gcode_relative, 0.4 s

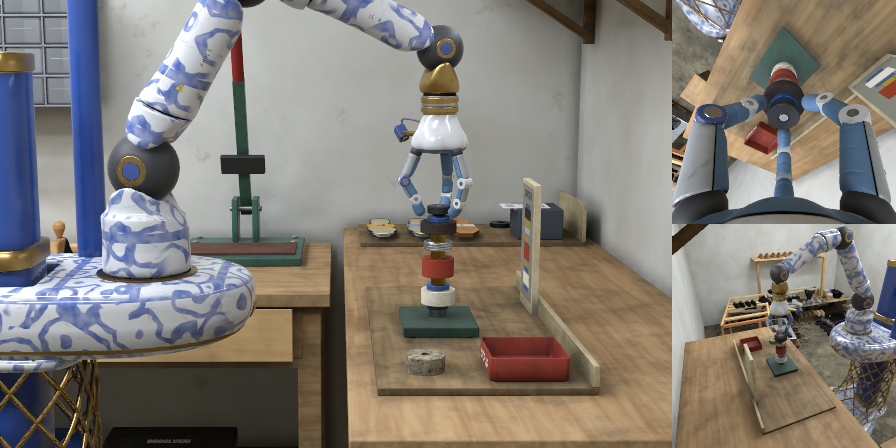R 530 18 214, 1 -1 -100, 99 15 1, 46, tips 0 -31 147, 27 16 147, -27 16 147. Base. Camera 338 -1628 457, 2 99 -16, 100 -2 0

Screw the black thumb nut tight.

G91 G1 X-0.9 Y0.1 Z0.5 A-0.2 B0.7 C50.5 S46.5
